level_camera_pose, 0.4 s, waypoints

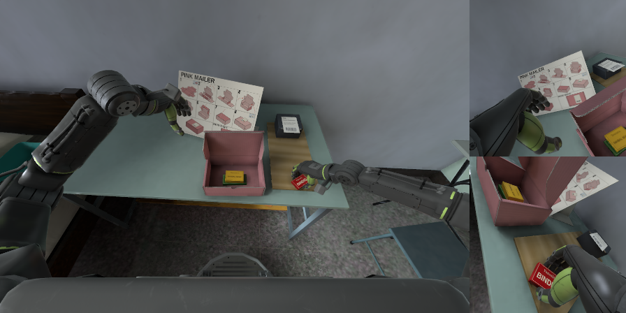R 276 629 347, -1 100 1, -57 -2 82, 39, tips 16 18 125, 21 73 126, 4 72 125, -13 72 122, -28 69 109. L -161 354 407, 22 97 10, -8 12 -99, 64, tips 15 -7 124, 21 -86 125, 4 -87 125, -13 -87 122, -27 -88 110. Base. Head 0 53. Camera 1434, 0 80 61, 100 0 0
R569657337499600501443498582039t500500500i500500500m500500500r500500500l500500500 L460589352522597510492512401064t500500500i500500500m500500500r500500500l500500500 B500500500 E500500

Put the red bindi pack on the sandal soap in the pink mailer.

R569654337499600501443498582024t500513498i500492499m500495499r500499500l500499500 L460589352522597510492512401065
